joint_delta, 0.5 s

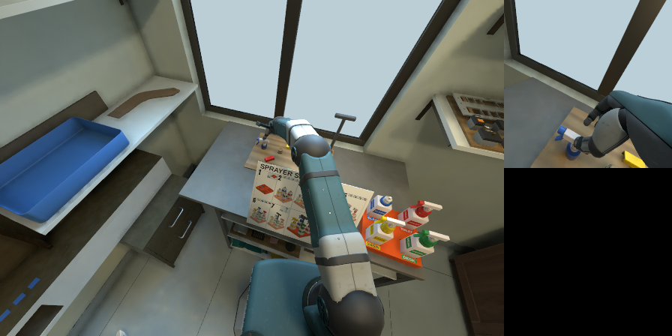R joints -17 68 56 15 33, 804 259 106, 6 36 -93, 99 -16 0, 14, tips 15 27 124, 15 67 125, 6 44 74. Torso joints 641. Base. Camera 14 187 825, 60 11 -79, 19 -98 0

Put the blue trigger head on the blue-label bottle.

R500526489484501501t500500500i500500500m500500500 B500500500
